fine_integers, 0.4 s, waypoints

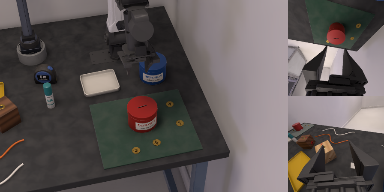R 301 -379 119, 77 60 -22, 61 -79 -3, 75. L 354 307 184, 31 1 -95, -2 100 0, 50. Camera 1356 94 1136, -68 16 -72, 23 97 0
30097,-37879,11864,-20554,-6808,-16321,7500,35398,30695,18438,-251,28295,95,5016

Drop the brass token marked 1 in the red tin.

done
